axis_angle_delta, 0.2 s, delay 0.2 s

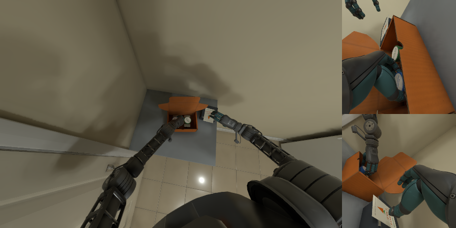R 336 -421 150, 70 13 -70, 52 58 63, 66, tips 15 6 125, 21 87 125, 4 87 126, -13 88 121. L 462 -182 47, 56 -5 -83, 8 100 0, 51, tips 15 -10 124, 21 -76 125, 4 -76 126, -12 -70 122. Base. Head -24 68. Camera 212 -23 912, 34 -15 -93, -41 -91 0

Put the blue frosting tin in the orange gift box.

right position: 0.0 0.0 0.0; gripper: 6.6; thumb: 0.0 0.0 0.0; index: 0.0 0.1 0.0; middle: 0.0 0.0 0.0; ring: 0.0 0.0 0.0
left position: 0.0 0.0 0.0; gripper: 6.9; thumb: 0.0 0.9 0.0; index: 0.0 -1.3 0.0; middle: 0.0 -1.2 0.0; ring: 0.0 -1.7 0.0
base: 0.0 0.0 0.0
